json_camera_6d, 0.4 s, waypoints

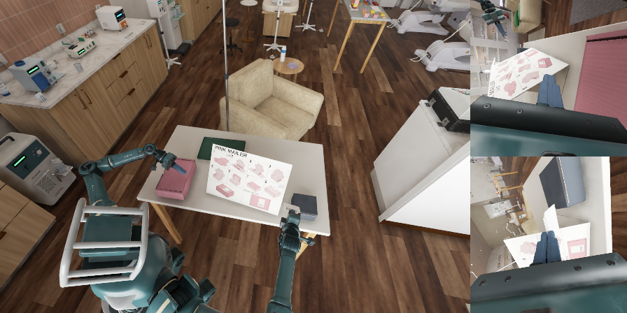R 257 255 958, 28 -30 91, -16 92 35, 0. L -275 84 1141, 80 59 11, -41 41 81, 0. Base. Camera 1929, 0 -64 -76
{"right": {"position": [0.257, 0.255, 0.958], "rotation": [0.947, 0.245, -0.210, -0.161, 0.923, 0.350], "gripper": 0.000}, "left": {"position": [-0.275, 0.084, 1.141], "rotation": [-0.432, 0.700, -0.569, -0.415, 0.406, 0.814], "gripper": 0.000}, "base": [0.000, 0.000, 0.000]}

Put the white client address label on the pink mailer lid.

{"right": {"position": [0.099, 0.269, 0.940], "rotation": [0.821, 0.431, -0.375, -0.340, 0.896, 0.285], "gripper": 0.000}, "left": {"position": [-0.275, 0.084, 1.141], "rotation": [-0.431, 0.700, -0.569, -0.415, 0.406, 0.814], "gripper": 0.000}, "base": [0.000, 0.000, 0.000]}
